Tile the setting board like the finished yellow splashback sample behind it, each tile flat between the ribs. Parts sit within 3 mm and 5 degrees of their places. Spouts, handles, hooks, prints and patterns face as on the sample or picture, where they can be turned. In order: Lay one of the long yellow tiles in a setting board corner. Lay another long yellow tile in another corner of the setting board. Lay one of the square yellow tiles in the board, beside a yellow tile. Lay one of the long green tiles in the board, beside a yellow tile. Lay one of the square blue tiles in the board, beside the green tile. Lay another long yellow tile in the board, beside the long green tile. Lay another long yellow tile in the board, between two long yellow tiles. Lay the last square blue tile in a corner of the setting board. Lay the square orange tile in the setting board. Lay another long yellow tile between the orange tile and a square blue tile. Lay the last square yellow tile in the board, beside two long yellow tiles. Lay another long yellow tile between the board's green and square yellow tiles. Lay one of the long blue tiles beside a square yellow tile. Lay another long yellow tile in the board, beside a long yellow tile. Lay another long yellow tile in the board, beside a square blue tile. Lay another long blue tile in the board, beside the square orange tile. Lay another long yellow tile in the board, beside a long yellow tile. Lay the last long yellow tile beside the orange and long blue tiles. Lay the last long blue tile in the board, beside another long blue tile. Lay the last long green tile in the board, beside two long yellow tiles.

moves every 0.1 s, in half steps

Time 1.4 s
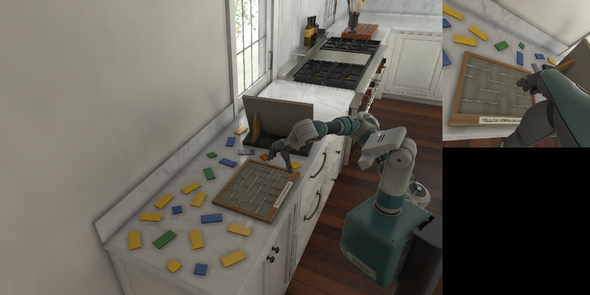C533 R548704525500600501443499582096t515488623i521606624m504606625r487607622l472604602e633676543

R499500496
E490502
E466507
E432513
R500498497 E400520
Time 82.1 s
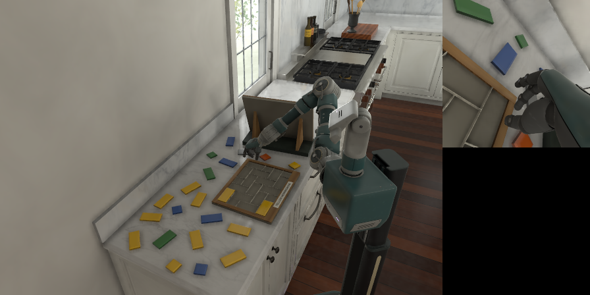C533 R530760618511598518416500554049t514524628i523603625m507572629r490540563l479539557e609658596

R479492546497524503500t500455496m499539498
R474496557497530503500m499525495r500500502l500500502
R472498563495534504500m499510498
R470498566495536506500m500505499
R470498566495536506500t500499500
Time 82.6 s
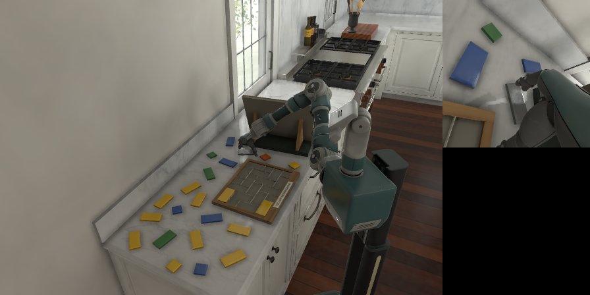C533 R523759635512599510436500577096t515488623i523606624m506606625r490540566l479539559e601662599

R473498567495534506500
R473498567497534505500
R473498567497534505500e467548521
R472498565498536507500e465554522
R473498567498536507500
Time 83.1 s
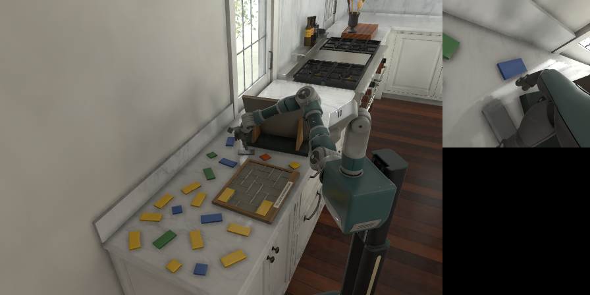C533 R515759653509599503464500593096t515488623i523606624m506607625r490540566l479539559e592672604

R473498567500534506500
R472498565500534506500
R474498565500536506500
R475498567500536506500
R475500567500534506500
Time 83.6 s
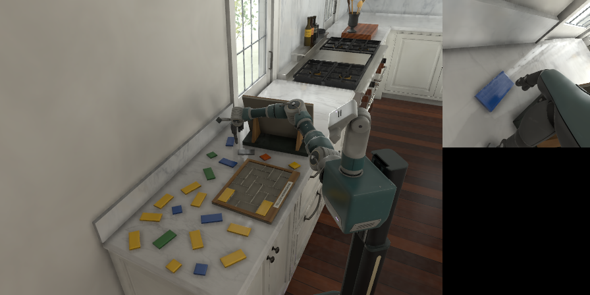C533 R506759672505600500495500600096t515488623i523606624m506607625r490540566l479539559e580689607

R479502561500532506500
R486506555500530506500
R490512541501524504500
R489516526501516502500
R493508513503510501500
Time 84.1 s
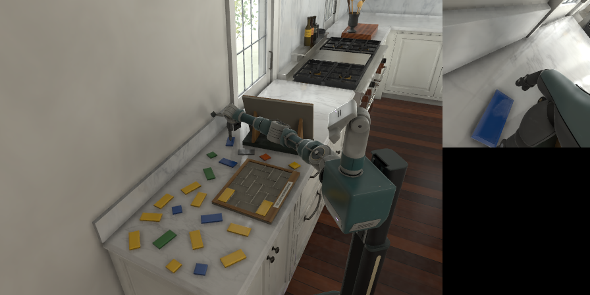C533 R502761684500600498518502598096t515488623i523606624m506607625r490540566l479539559e559713601

hold
hold
hold
hold
hold
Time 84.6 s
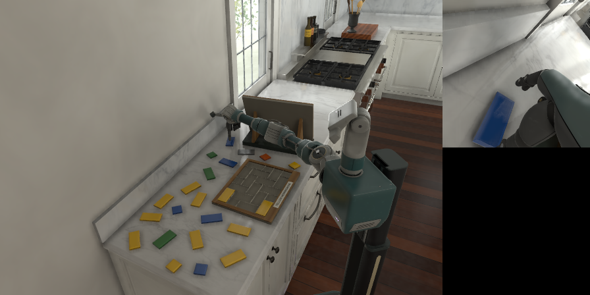C533 R501761685500600500518500598096t515488623i523606624m506607625r490540566l479539559e556713599

R504496492i498500500m498500500
hold
Ri498500500
hold
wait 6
R506518492
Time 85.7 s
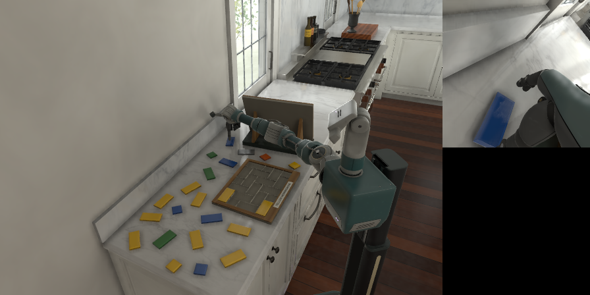C533 R501761685500600500518500598096t515488623i521606624m504607625r490540566l479539559e556713599

R507540489e504508499
R507544487502498499500e507512502
R508532491
R506522492
R504512492
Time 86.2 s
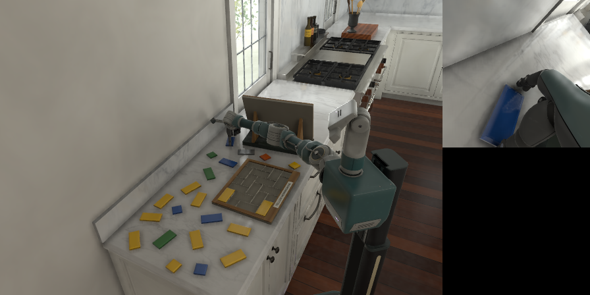C533 R501771684500600500517499599096t515488623i521606624m504607625r490540566l479539559e558715600

R506504492
R506500494
hold
Rm499499500
Rt500508501i503497501m502497500
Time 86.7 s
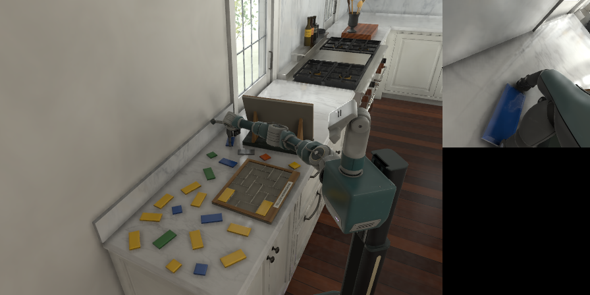C533 R501771684500600501517499599096t515488623i521606624m504607625r490540566l479539559e557715600

Rt500510501i503495501m502494500
Rt500504501
Rm501494501
Ri500500501m500493501
hold
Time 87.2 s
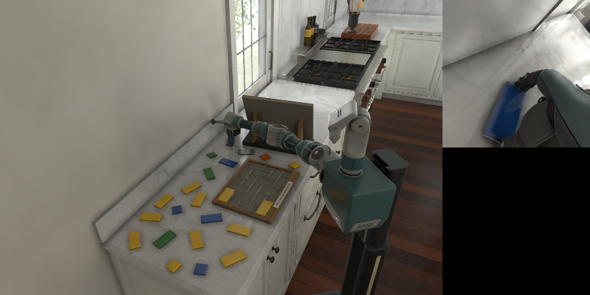C533 R501771684501600501517499598095t515492624i524602625m506602625r490540566l479539559e557715600

Rt500502500i500499500m500499500
Rt500508502i500496501m500498501l500500499
Rt500512502i499494501m500496501r500500497l500500497
Rm500495501l501500497
R505496494m500494500r500500497
R505482494i500495501r500500497l501501498
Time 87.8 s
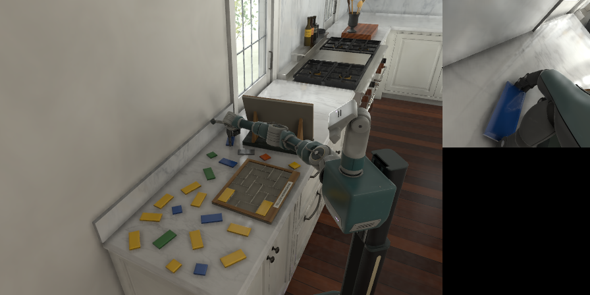C533 R501771684501600501517499598092t515494624i524601625m506601625r490540563l479539557e557715599

R508462491500498500500r500500497l501500498
R514442479502490499500t500508501i500495501r500500497l500500498
R520434464504482499500t500504500i500497500m500498500r500500497l500500498
R525446446503472497500t500504500i500497500m500498500l500501498
R528470428500464494500t500498499i500500499m500495500r499500507l500500506e579384519
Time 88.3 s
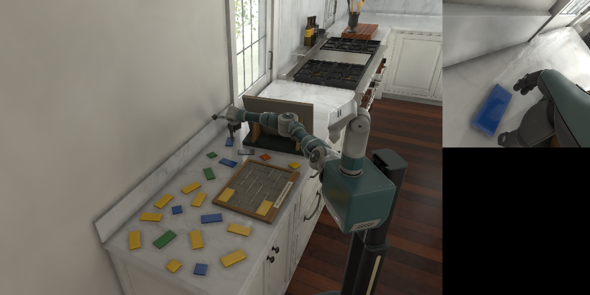C533 R504759678502600503505497600075t515505626i523594626m506595625r491540559l479540553e574701607

R531490419499462492500t500498499i500499499m500495500e564390503
R534498422498462494500t500499499i500498499m500495500e553406494
R535502424500462494500t500502500i500496500m500495500
R535500426500462494500t500504500i500495500m500495500
R535500424500462494500i500494500m500495500
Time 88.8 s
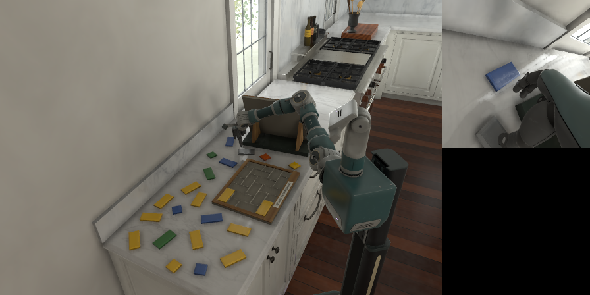C533 R513759657508600504470498595068t515505625i523590625m506587625r490540566l479539560e588675605

R533498425502462493500t500503500i500495500m500495500
R533498425504464492500t500503500i500495500m500495500
R533500425502464493500t500503500i500495500m500495500
R533500425502462493500t500503500i500495500m500495500e537470484
R533500427505462494500t500504500i500495500m500495500
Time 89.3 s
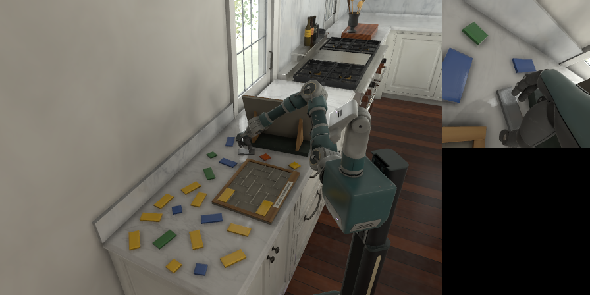C533 R521759638512599510439499580055t515510625i523581625m506579625r490540566l479539560e599663600

R535500426505462494500i500495500m500495500
R535500426505464494500t500504500i500495500m500495500e539484485
R530502430505466494500t500504500i500495500m500495500e539494490
R527504439503470497500t500504500i500495500m500495500
R521510454503476497500t500505500i500495500m500495500
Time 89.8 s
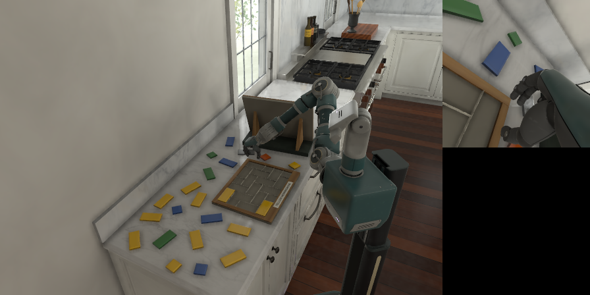C533 R530759619511598518417499556041t515516625i523573625m506571625r490540566l479539560e609659596

R513516469503484497500t500505500i500495500m500495500
R505512484t500505500i500495500m500495500
R502504493500498500500t500506500i500495500m500495500
Rt500506500i500495500m500495500
Rt500506500i500495500m500495500
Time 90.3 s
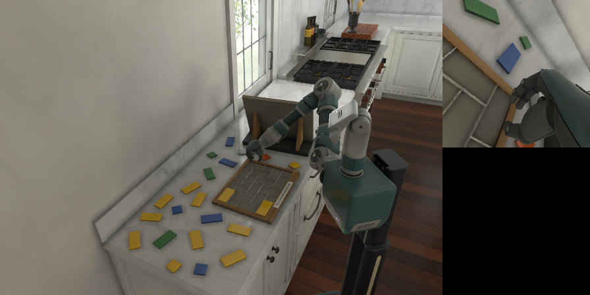C533 R532762615511597520413499549025t515524625i523565625m506563625r490540566l479539560e611659596

Rt500506500i500495500m501495500
Rt500506500i500495500m501495500
Rt500506500i500495500m500495500
Rt500506500i500495500m500494500
Rt500506500i500495500m500494500
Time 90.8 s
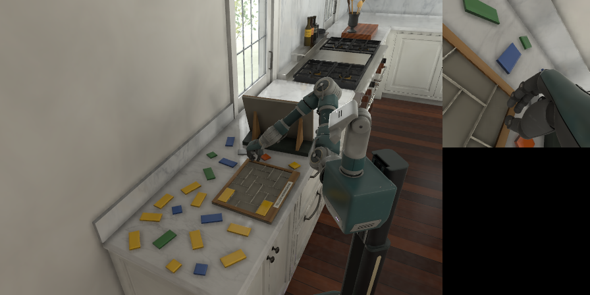C533 R532761615511597520413499550008t515533625i523558626m506555626r490540566l479539560e611659596

Rt500506500i500494500m500495500
R499498496t500500499i500501500m500505500
R489492493498504501500t500493500i500510500m500513500
R474486485498508501500t500487500i500515500m500517500
R450486476498514501500t500483500i500518500m500518500
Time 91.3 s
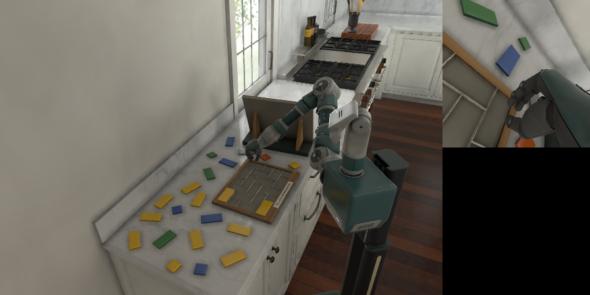C533 R529760614511597519415500552018t515530625i524563626m507563626r490540566l479539560e609659596

R431492467498522501500t500482500i500518500m500517500
R416498459496526499500t500482500i500518500m500517500
R408498456496528501500t500482500i500517500m500517500e420580540
R406498454496530501500t500482500i500517500m500517500
R405498452496530501500t500483499i500514500m500517500
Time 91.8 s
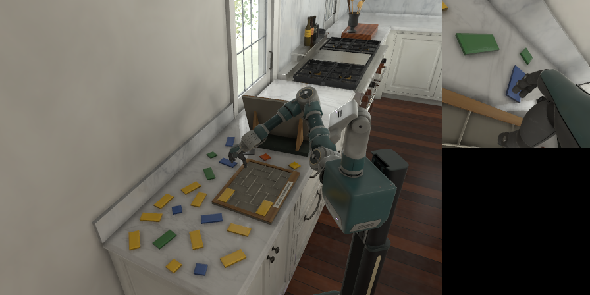C533 R507759604514598513429501571075t515502625i524592626m507592626r490540566l479539560e590676605

R408500454499530503500t500486498i500513498m500515499
R408500455499530503500i500508498
R408502455496532501500e391672474
R408502456496532501500e387652448
R407498452499530503500i500501500e382604430
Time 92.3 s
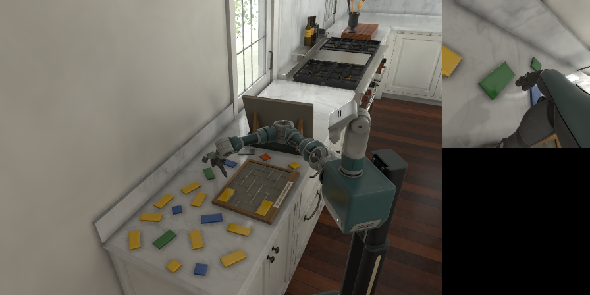C533 R481759593515599506453502588096t515488623i524605624m507606625r490540566l479539560e562717602

R409500451501530502500e389556426
R407498452501530504500e390514426
R408498454499530504500e399488425
R406496456499530504500e403476417
R408496455499528504500e404466409
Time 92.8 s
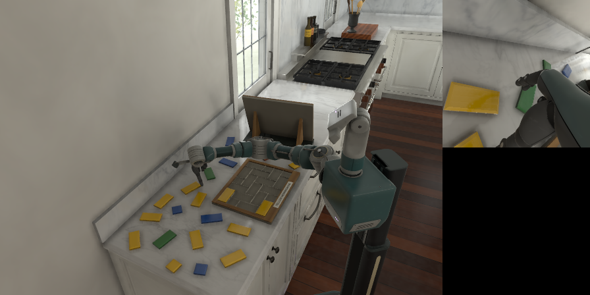C533 R456759580514599500479502598096t515488623i524606624m507606625r490540566l479539560e533721581

R415498456499526504500e413458404
R425498461499526504500e423456396
R440498471501520504500e440458402
R460498479501514504500e455468416
R480498490e475482447
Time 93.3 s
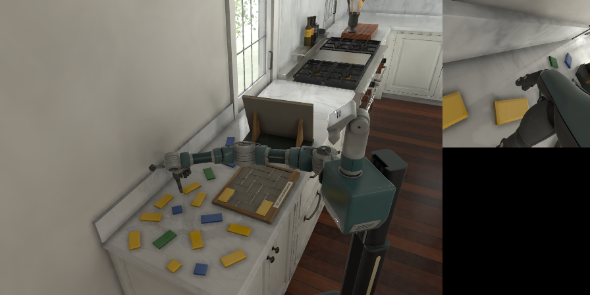C533 R436759571511599498499502600096t515488623i524606624m507606625r490540566l479539560e515710556

R497500497501504502500
hold
hold
hold
hold
R505498496
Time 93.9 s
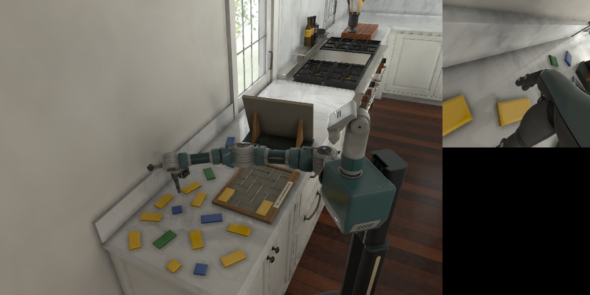C533 R435759571511599498501502600096t515488623i524606624m507606625r490540566l479539560e514709554

R507498496
hold
hold
hold
Ri498500500m498500500
hold
Ri498500500m498500500
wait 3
R506498498
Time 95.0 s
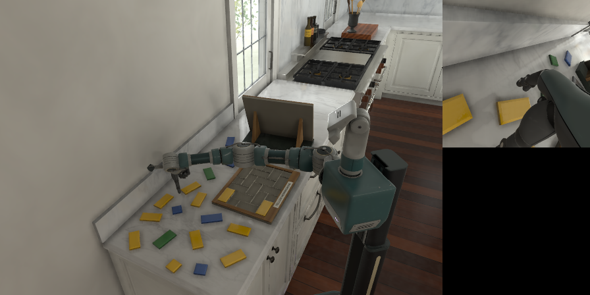C533 R436759571511599498501502600096t515488623i521606624m504606625r490540566l479539560e515710554

hold
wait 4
R504496499
hold
hold
R506498498
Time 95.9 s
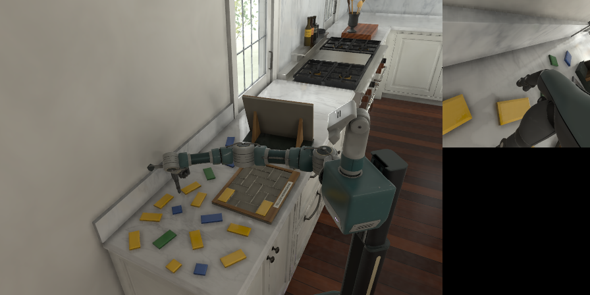C533 R436759571511599498501502600096t515488623i521606624m504606625r490540566l479539560e515709554

hold
B499499499
B497495493
B492486482
B487476469
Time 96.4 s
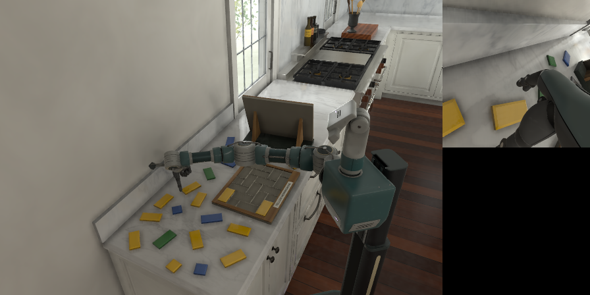C533 R438759577511599498503501600096t515488623i521606624m504606625r490540566l479539560e517710559

B481467458
B477461450
B475458445
B475457443
B475458445
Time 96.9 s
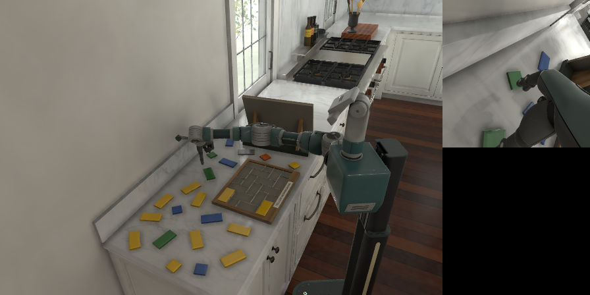C533 R467759631510599496522502598096t515488623i521606624m504606625r490540566l479539560e541710598

B477462450
B481468458
B486476468
B492485480
hold
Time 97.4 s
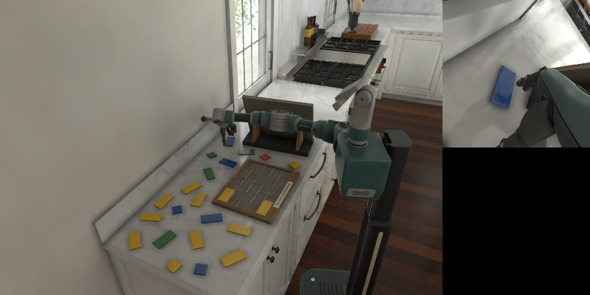C533 R496759668509599494535502594096t515488623i521606624m504606625r490540566l479539560e564709624

hold
hold
hold
hold
hold
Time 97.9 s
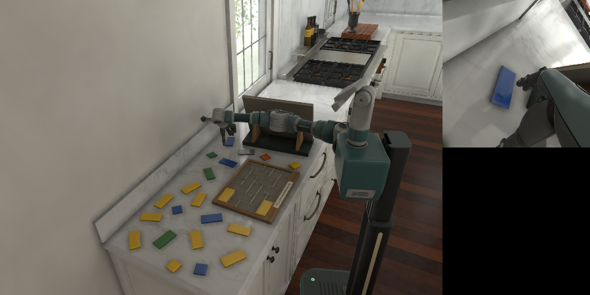C533 R496759667509599495535502594096t515488623i521606624m504606625r490540566l479539560e564710624

hold
hold
R503498498
R507498510501500502500
R511498524502498503500
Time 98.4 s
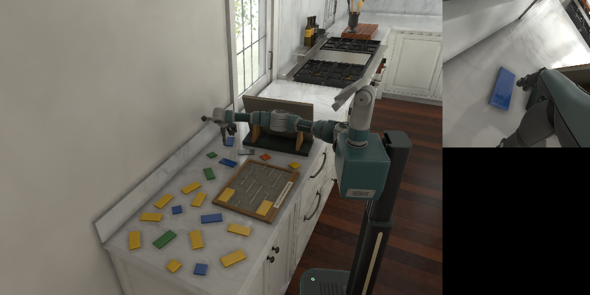C533 R496759668509599495535502594096t515488623i521606624m504606625r490540566l479539560e565710625

R515498539505498506500
R518498549505498509500
R520500555506496511500
R519502554505496509500
R514506542505498506500
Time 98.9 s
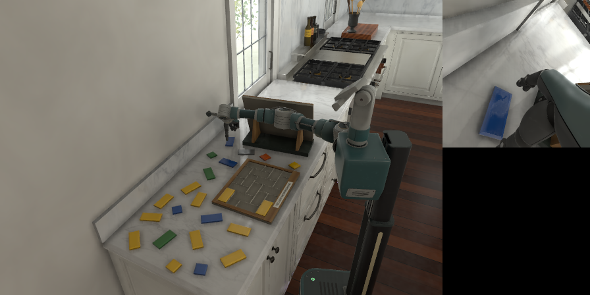C533 R500759682502600499532501595096t515488623i521606624m504606625r490540566l479539560e571710631

R511508527504500505500
R509504511502500503500
R506500501
hold
hold
hold
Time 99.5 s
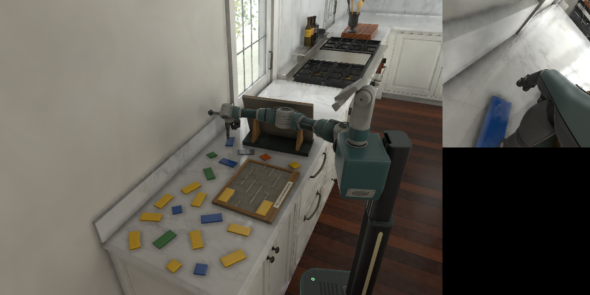C533 R501761686500600500532500595096t515488623i521606624m504606625r490540566l479539560e572710632

hold
hold
R502498496
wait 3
Ri502500500m502500500
hold
Ri502500500
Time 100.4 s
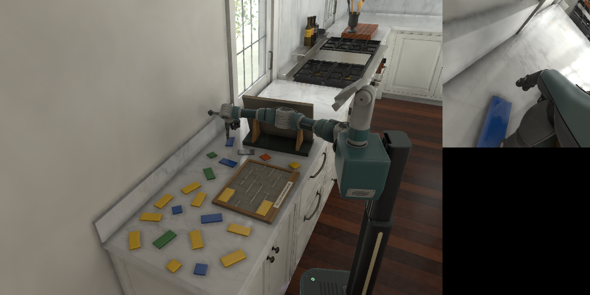C533 R500761686500600500532500595096t515488623i523605625m506606625r490540566l479539560e572710632

hold
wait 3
R504498495
hold
hold
R506492501
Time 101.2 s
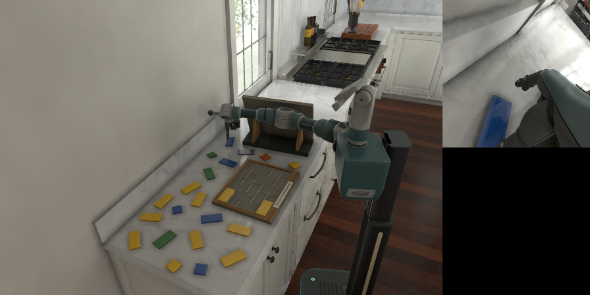C533 R500761686500600500532500595096t515488623i524604625m506606625r490540566l479539560e572710632

R508486507
R509488511499502498500
R509494511
R505496504500502500500
hold
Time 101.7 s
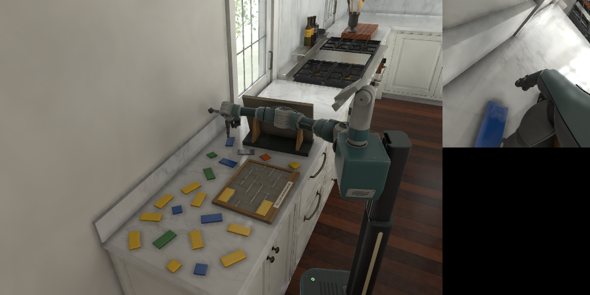C533 R501759689501600499533500594096t515488623i524604625m506606625r490540566l479539560e570709630

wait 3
Ri498502499m498500500
hold
Ri498502499
Ri499502499
hold
Ri500502499
Ri500502499
hold
Ri500502499
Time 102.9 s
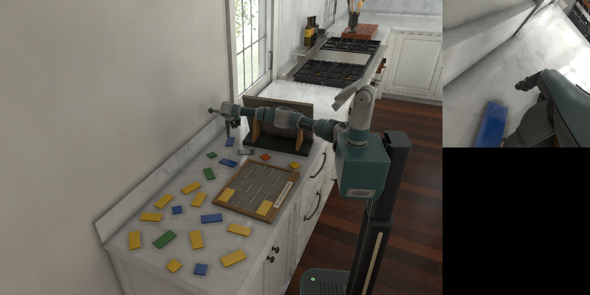C533 R501759689501600500533500594096t515488623i521598626m504606625r490540566l479539560e570709631

hold
Ri500502499
Ri500502499
B501501500
Ri500502500 B504509499
B509523497
B515537495
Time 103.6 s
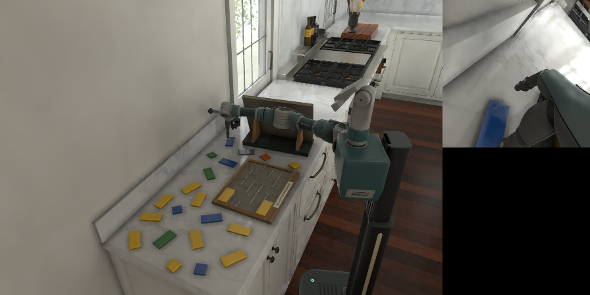C533 R500759687501600499534501594096t515488623i521597627m504606625r490540566l479539560e568709627

Ri500504499 B518545495
Ri500504499 B517544495
Ri500504499 B513534496
Ri500504499 B507518497
hold
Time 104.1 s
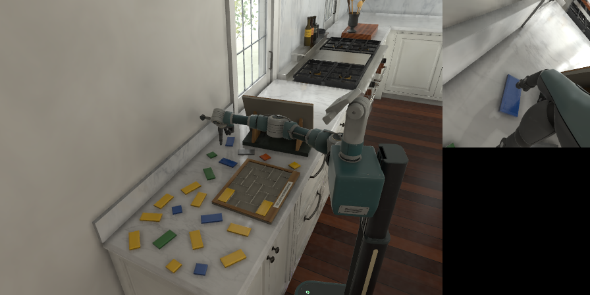C533 R491759669501600500535500594096t515488623i521603625m504606625r490540566l479539560e559709610

Ri500503499
hold
hold
hold
hold
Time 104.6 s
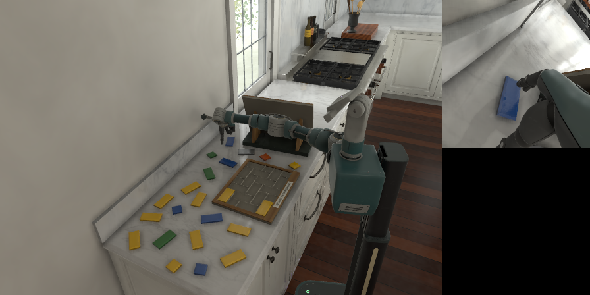C533 R492759671501600499535500594096t515488623i521606624m504606625r490540566l479539560e560709611

hold
hold
hold
hold
R513498507500494500500
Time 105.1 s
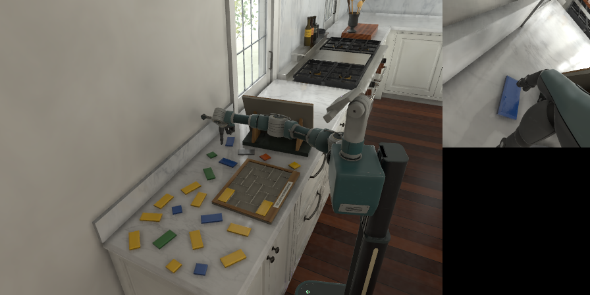C533 R492759671501600499535500594096t515488623i521606624m504606625r490540566l479539560e560709611

R523498522501488502500
R535498541501482502500
R540498547501478502500
R535500541501480502500
R525504528501486502500
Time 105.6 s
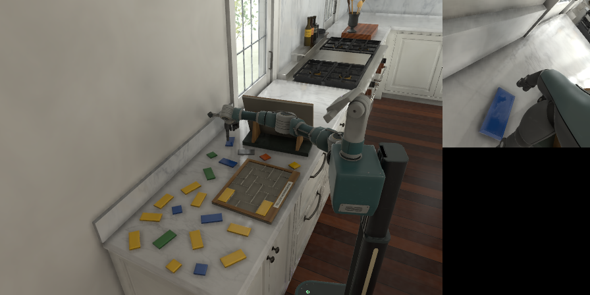C533 R500759681500600500520500598096t515488623i521606624m504606625r490540566l479539560e571710620

R513502513501492502500
hold
hold
hold
R503524497
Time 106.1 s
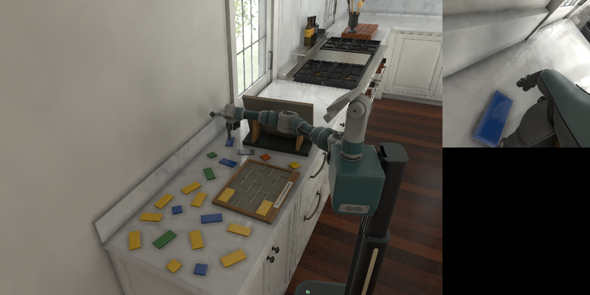C533 R501760683500600500517500599096t515488623i521606624m504606625r490540566l479539560e573710621

R503548497
R502552496
R502538496
R503524495
R505514496
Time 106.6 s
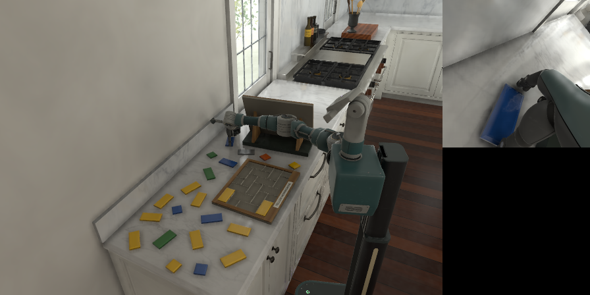C533 R501771683500600500517500599096t515488623i521606624m504606625r490540566l479539560e572714620

hold
R502500496
Rm499499501
Rm499498501
Rt500503501i503497501m502496501
Rt500505501i503495501m503494500
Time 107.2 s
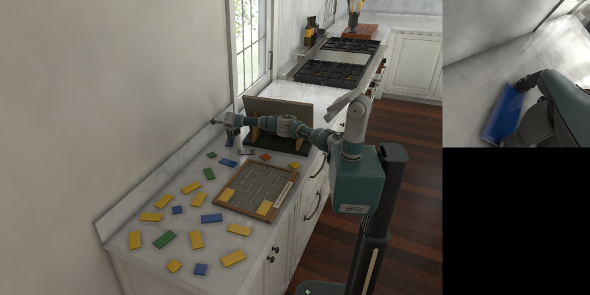C533 R501772683500600501517499599096t515488623i521605625m504606625r490540566l479539560e572715619

Rt500501500
Rt500499499i501495500m501494500
Ri500495500m500494501
Rt500499500i500499500m500493501
hold
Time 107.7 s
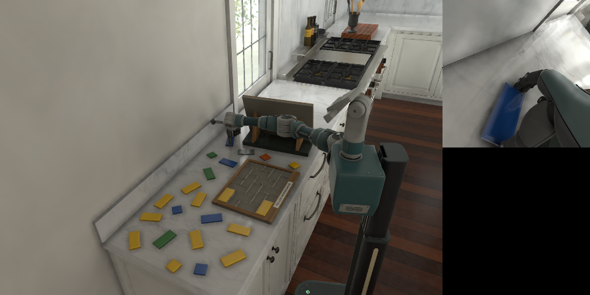C533 R501772684500600501517499599096t515488623i524598625m506602625r490540566l479539560e572715619

Ri500502500
Rm500494500
hold
Rm500494500
Rt500507502i500498501m500498501
Rt500512503i500496501m500496501r500501498l500500498
Rt500513503i500495501m500495501r500500497
